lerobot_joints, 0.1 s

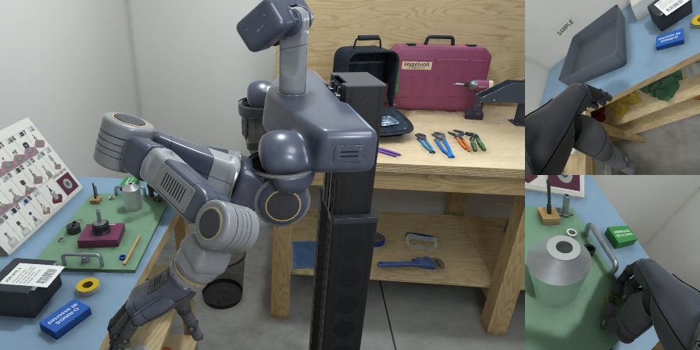R joints 89 41 -89 113 11 -88 74, 433 -390 8, 15 9 -98, 50 -87 0, 8, tips 18 30 107, 18 62 108, 6 43 68, -10 40 61, -21 39 55. L joints -1 110 84 125 -79 -104 -122, 296 406 183, 0 0 -100, -100 0 0, 96, tips 15 12 123, 21 -106 124, 4 -106 125, -13 -107 122, -28 -104 102. Torso joints 561. Base. Camera 180 924 699, -8 -90 -42, -100 9 1
{"right_j1.pos": 89.1, "right_j2.pos": 41.4, "right_j3.pos": -89.0, "right_j4.pos": 113.0, "right_j5.pos": 10.8, "right_j6.pos": -88.0, "right_j7.pos": 74.5, "right_grip.pos": 8, "right_thumb_x.pos": 17.7, "right_thumb_y.pos": 30.1, "right_thumb_z.pos": 106.6, "right_index_x.pos": 17.8, "right_index_y.pos": 62.0, "right_index_z.pos": 108.0, "right_middle_x.pos": 6.2, "right_middle_y.pos": 43.3, "right_middle_z.pos": 68.3, "right_ring_x.pos": -9.6, "right_ring_y.pos": 39.8, "right_ring_z.pos": 60.9, "right_little_x.pos": -20.6, "right_little_y.pos": 39.2, "right_little_z.pos": 54.6, "left_j1.pos": -0.9, "left_j2.pos": 109.9, "left_j3.pos": 83.9, "left_j4.pos": 125.0, "left_j5.pos": -78.8, "left_j6.pos": -104.1, "left_j7.pos": -121.9, "left_grip.pos": 100, "left_thumb_x.pos": 15.1, "left_thumb_y.pos": 12.0, "left_thumb_z.pos": 123.1, "left_index_x.pos": 21.1, "left_index_y.pos": -105.7, "left_index_z.pos": 124.2, "left_middle_x.pos": 4.0, "left_middle_y.pos": -106.2, "left_middle_z.pos": 125.3, "left_ring_x.pos": -12.5, "left_ring_y.pos": -106.9, "left_ring_z.pos": 121.5, "left_little_x.pos": -28.1, "left_little_y.pos": -104.4, "left_little_z.pos": 102.2, "t1.pos": 560.5, "forward.pos": 0.0, "left.pos": 0.0, "turn_left.pos": 0.0}

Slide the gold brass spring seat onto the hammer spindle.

{"right_j1.pos": 89.0, "right_j2.pos": 41.5, "right_j3.pos": -88.7, "right_j4.pos": 113.1, "right_j5.pos": 11.0, "right_j6.pos": -88.2, "right_j7.pos": 74.4, "right_grip.pos": 0, "right_thumb_x.pos": 17.7, "right_thumb_y.pos": 33.1, "right_thumb_z.pos": 104.6, "right_index_x.pos": 18.8, "right_index_y.pos": 56.1, "right_index_z.pos": 105.9, "right_middle_x.pos": 6.1, "right_middle_y.pos": 43.3, "right_middle_z.pos": 65.9, "right_ring_x.pos": -9.7, "right_ring_y.pos": 39.9, "right_ring_z.pos": 58.5, "right_little_x.pos": -20.6, "right_little_y.pos": 39.2, "right_little_z.pos": 53.1, "left_j1.pos": -0.9, "left_j2.pos": 109.9, "left_j3.pos": 83.9, "left_j4.pos": 125.0, "left_j5.pos": -78.8, "left_j6.pos": -104.1, "left_j7.pos": -122.0, "left_grip.pos": 100, "left_thumb_x.pos": 15.1, "left_thumb_y.pos": 12.0, "left_thumb_z.pos": 123.1, "left_index_x.pos": 21.1, "left_index_y.pos": -105.7, "left_index_z.pos": 124.2, "left_middle_x.pos": 4.0, "left_middle_y.pos": -106.2, "left_middle_z.pos": 125.3, "left_ring_x.pos": -12.5, "left_ring_y.pos": -106.9, "left_ring_z.pos": 121.5, "left_little_x.pos": -28.1, "left_little_y.pos": -104.4, "left_little_z.pos": 102.2, "t1.pos": 560.5, "forward.pos": 0.0, "left.pos": 0.0, "turn_left.pos": 0.0}
